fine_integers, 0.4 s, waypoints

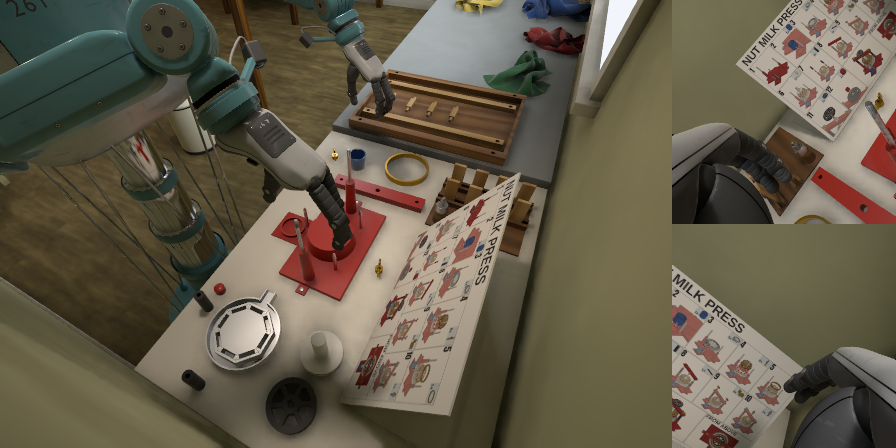R 567 -29 1152, 0 0 -100, 100 0 0, 96, tips 15 -12 123, 21 106 124, 4 106 125. L 391 385 1015, 0 0 -100, -99 13 0, 61, tips 15 -10 124, 21 -86 126, 4 -87 125. Base. Camera 782 -223 1482, -41 48 -78, 81 59 -6
56663,-2890,115170,-22219,-22202,0,9600,1500,-1198,12309,2123,10560,12426,403,10630,12534,39091,38527,101550,20707,-23549,-10,6145,1505,-986,12431,2110,-8581,12579,424,-8683,12537,0,0,0

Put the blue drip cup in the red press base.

56667,-2889,115164,-22224,-22205,6,9600,1500,-1198,12309,2123,10560,12426,403,10630,12534,34371,41525,86706,19596,-24553,-79,6454,1475,-726,12411,2107,-8709,12574,422,-8702,12534,-1,0,0
